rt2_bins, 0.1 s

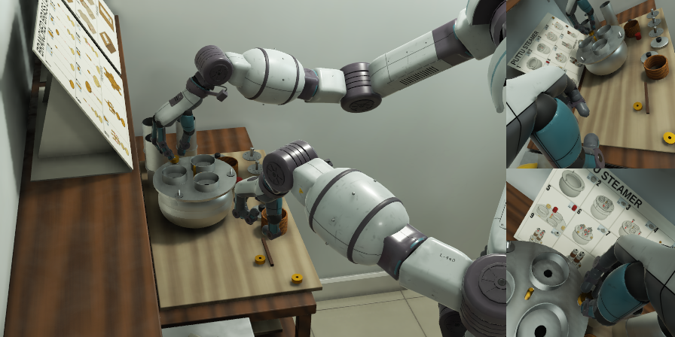R 855 -106 165, -1 -2 -100, 93 37 -1, 10, tips 21 43 153, 34 73 154, 9 74 156. L 594 279 207, 0 0 -100, -74 67 0, 18, tips 24 -32 133, 25 -85 135, 9 -55 93. Base. Camera 452 1608 1174, 10 -85 -52, -99 -12 1

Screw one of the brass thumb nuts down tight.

0 128 127 127 129 128 162 231 128 128 128 128 128 128 128 128 127 128 128 128 128 128 128 216 128 128 128 128 128 128 128 128 128 128 128 128
